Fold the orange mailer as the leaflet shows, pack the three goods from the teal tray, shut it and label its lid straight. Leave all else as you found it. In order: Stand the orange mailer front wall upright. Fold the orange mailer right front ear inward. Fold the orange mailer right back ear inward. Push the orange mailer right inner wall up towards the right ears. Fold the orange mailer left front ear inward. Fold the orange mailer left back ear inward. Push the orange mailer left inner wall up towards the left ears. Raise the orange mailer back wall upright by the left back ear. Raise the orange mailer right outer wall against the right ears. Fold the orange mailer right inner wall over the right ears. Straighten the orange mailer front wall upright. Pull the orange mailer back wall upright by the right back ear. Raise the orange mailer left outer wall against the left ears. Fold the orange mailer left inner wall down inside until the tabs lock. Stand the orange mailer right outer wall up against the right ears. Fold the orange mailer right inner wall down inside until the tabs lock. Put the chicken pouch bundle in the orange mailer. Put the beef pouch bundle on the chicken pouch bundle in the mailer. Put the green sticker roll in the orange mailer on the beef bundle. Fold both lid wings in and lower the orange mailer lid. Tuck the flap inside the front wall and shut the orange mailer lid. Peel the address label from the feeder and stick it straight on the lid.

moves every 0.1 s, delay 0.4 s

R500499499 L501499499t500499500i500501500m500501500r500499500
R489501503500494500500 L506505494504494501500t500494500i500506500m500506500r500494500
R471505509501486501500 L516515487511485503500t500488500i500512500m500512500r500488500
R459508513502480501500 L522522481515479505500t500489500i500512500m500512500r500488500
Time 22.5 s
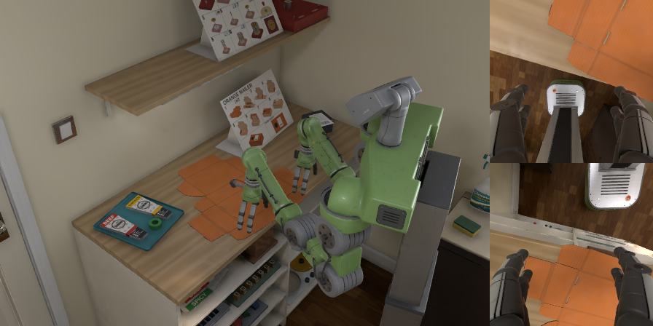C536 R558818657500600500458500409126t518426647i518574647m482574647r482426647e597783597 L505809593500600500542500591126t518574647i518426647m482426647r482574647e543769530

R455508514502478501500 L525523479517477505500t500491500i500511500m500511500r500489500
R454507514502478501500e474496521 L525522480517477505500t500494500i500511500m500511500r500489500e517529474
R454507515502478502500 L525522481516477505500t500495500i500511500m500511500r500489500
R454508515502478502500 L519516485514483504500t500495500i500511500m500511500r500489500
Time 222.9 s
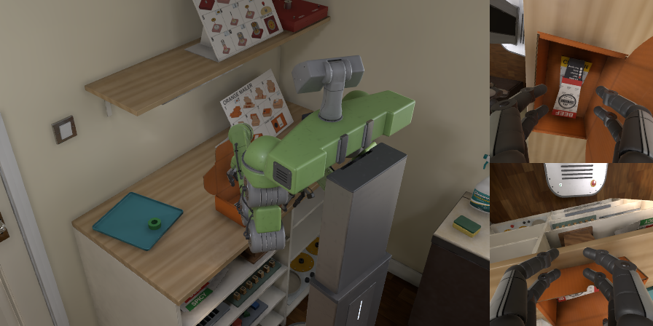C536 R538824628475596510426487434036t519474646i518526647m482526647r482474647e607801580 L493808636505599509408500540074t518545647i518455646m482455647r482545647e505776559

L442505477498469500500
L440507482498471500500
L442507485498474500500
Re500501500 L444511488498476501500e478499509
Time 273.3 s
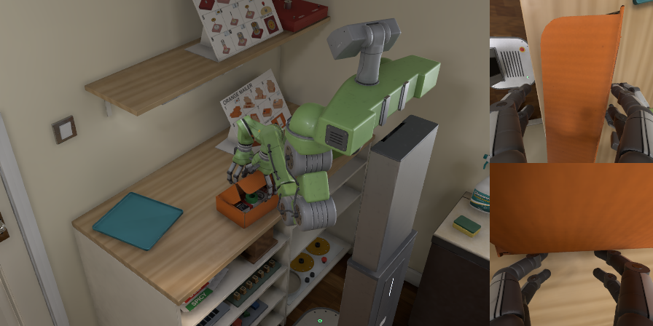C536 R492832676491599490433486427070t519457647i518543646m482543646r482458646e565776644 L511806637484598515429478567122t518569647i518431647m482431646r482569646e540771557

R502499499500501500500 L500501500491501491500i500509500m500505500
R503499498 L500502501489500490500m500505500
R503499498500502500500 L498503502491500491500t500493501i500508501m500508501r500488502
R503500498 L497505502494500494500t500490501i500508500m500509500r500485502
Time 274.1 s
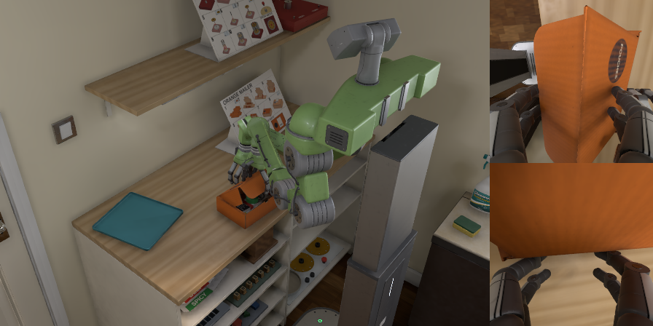C536 R493832676490599490431486429070t519457647i518543646m482543646r482458646e566777644 L510806637505600496429506570105t518567646i518446647m482447647r482567646e534762570

L497516503502500503500t500491502i500512500m500512500r500484503
L497514503500500501500t500491502i500511500m500511500r500483503
L497512503499500500500t500491501i500512499m500512499r500483502
L497511503t500492501i500512499m500512499r500483502
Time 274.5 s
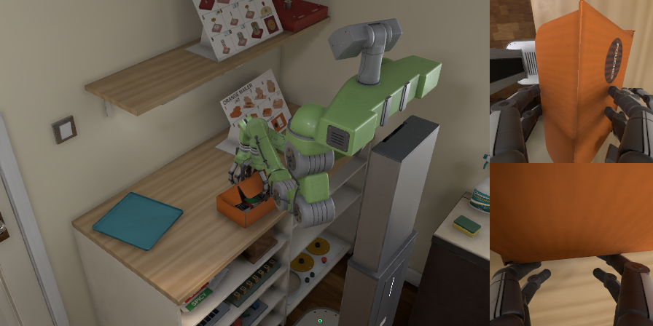C536 R494832675490599490431486429070t519457647i518543646m482543646r482458646e566777644 L508808639498600502428497570095t518562647i518451647m482451647r482561646e535767568

L496512504t500492501i500512499m500512499r500484502
L496511504495500495500t500493501i500512499m500512499r500483502
L497509502i500509499m500509499r500485502
Lt500500501i500500499m500500499r500493502
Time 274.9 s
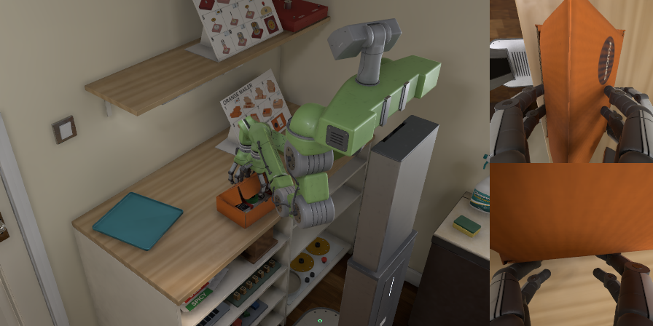C536 R494832675490599490431486429070t519457647i518543646m482543646r482458646e566777644 L506811641492599508429489569083t518556648i518457648m482457648r482555647e536770567

Lt500505500i500494500m500494500r500500502
Lt500507499i500491500m500491500r500503501
Lt500506499i500492500m500492500r500504500
Lt500505499i500494500m500494500r500504500
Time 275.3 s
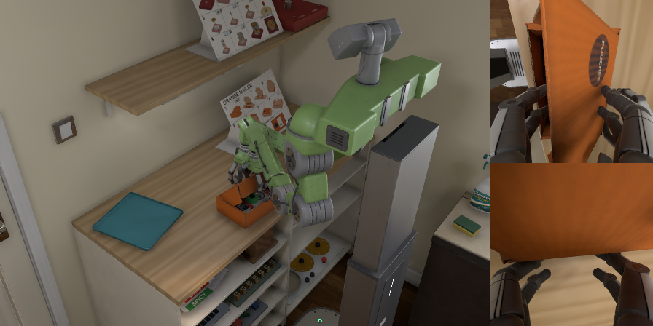C536 R494832675490599490431486429070t519457647i518543646m482543646r482458646e566777644 L504812643494600507429491569073t518552649i518463648m482463648r482550647e534769569

Lt500499500i500502500m500502500r500496501
Lt500493501i500511500m500511500r500487502
Lt500486501i500522498m500522498r500476501
L499500498499499500500t500488501i500517498m500517498r500479501
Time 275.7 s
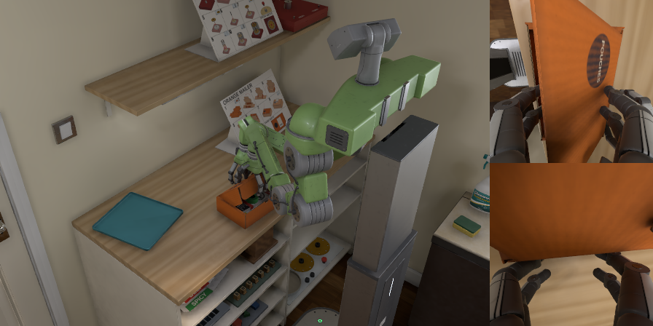C536 R494832675490599490431486429070t519457647i518543646m482543646r482458646e566777644 L504813643495600505428493570091t518560648i518453647m482453647r482557647e534769570

L497498497499498500500t500496501i500503500m500503500r500489501
L501493494503498504500t500505500i500491501m500491501r500500501
L507488490508498509500t500509499i500489501m500489501r500506500
L511484489511499512500t500503498i500487499m500487499r500503498
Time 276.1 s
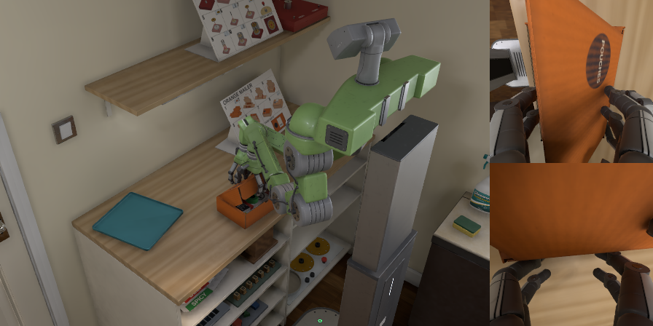C536 R494832676490599490431486429070t519457647i518543646m482543646r482458646e566777644 L504813643496600505428493570075t518553648i518463647m482463647r482552648e534769570

L511485489511500511500t500498498i500486498m500486498r500504497
L510486490510500511500i500490498m500488498r500502498
L509488491510500510500i500496500m500495500
L511485490510500510500i500501500m500501500r500501500
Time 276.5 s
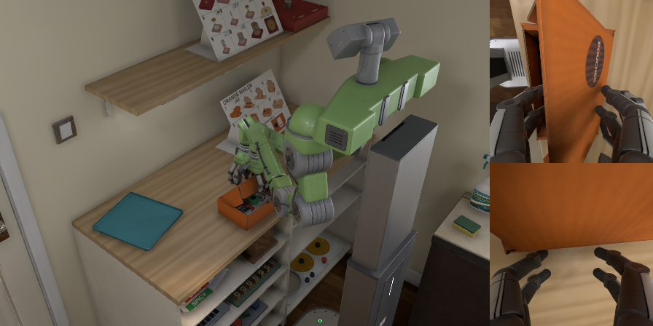C536 R493832676490599490431486429070t519457647i518543646m482543646r482458646e566777644 L505810641487598512428482567085t518557648i518456648m482456648r482551649e538772562

L513480489509500509500
L510482490503500504500
L504488495496500497500
L501493499491500491500
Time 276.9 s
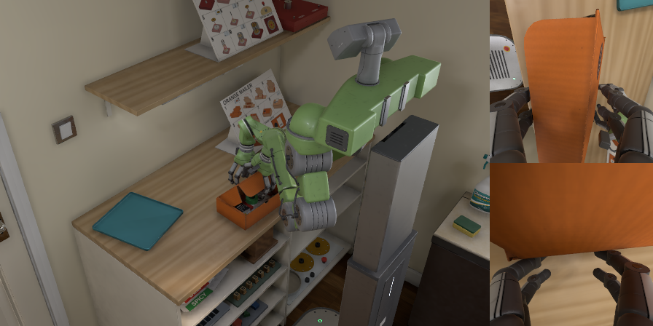C536 R494832675490599490431486429070t519457647i518543646m482543646r482458646e566777644 L508805638473593525431464563092t518553647i518445646m482444646r482553646e542774552

L500494501490500490500
L499495502489500489500
L498496502488500487500
L497496502487500486500
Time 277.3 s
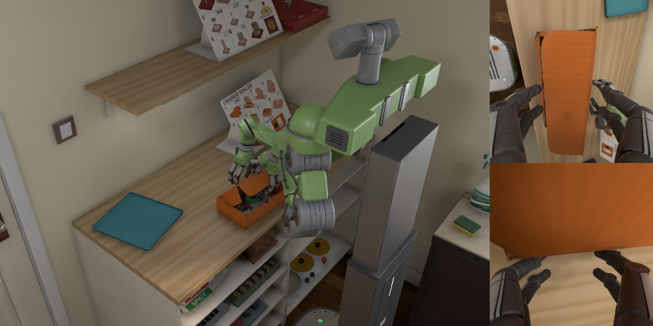C536 R494832675490599490431486429070t519457647i518543646m482543646r482458646e566777644 L511798634470591528433459562090t518553647i518447646m482446646r482553646e542772550

L497497502487500486500
L498497502491500490500
hold
hold
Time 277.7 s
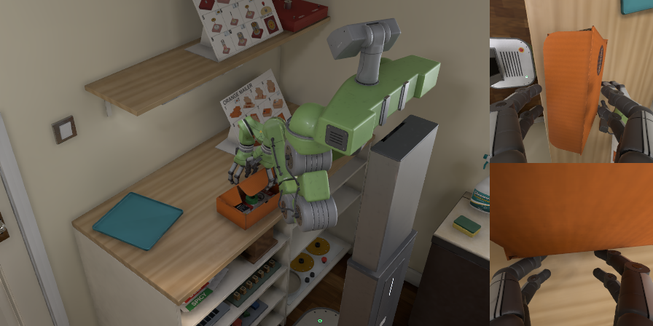C536 R493832676490599490431486429070t519457647i518543646m482543646r482458646e566777644 L511796635487598512428482567090t518553647i518447646m482446646r482553646e539764561

hold
hold
R501499498 L502507500495500495500
R501499497 L502515502490501490500
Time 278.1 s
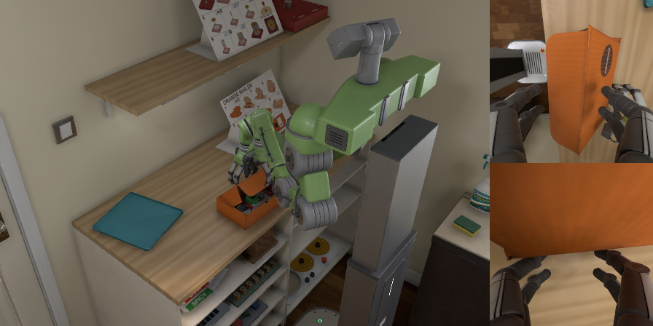C536 R493832676490599490431486429070t519457647i518543646m482543646r482458646e566777644 L510795636498600502427498568090t518553647i518447646m482446646r482553646e536758566

R501500497500499500500 L501518502492501492500
R501500497 L501518500
R502499496500499500500 L502518497502500501500e503512494
R503498495500499500500 L502517497504500504500e505511490
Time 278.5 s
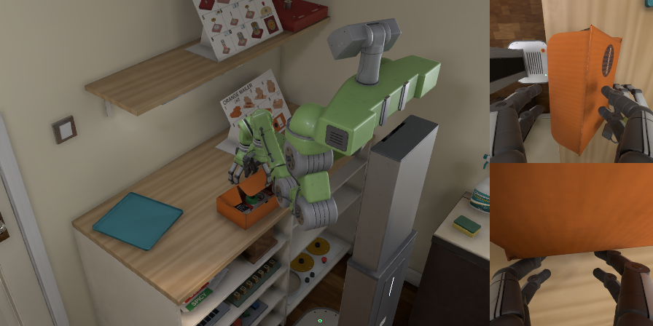C536 R494832675490599490431486429070t519457647i518543646m482543646r482458646e567777643 L511797635503600497427504568090t518553647i518447646m482446646r482553646e534757569

R502499496 L500515499505500505500
L498514501505500505500r500500501
L496513503505500505500
L496511504504500504500t500499500
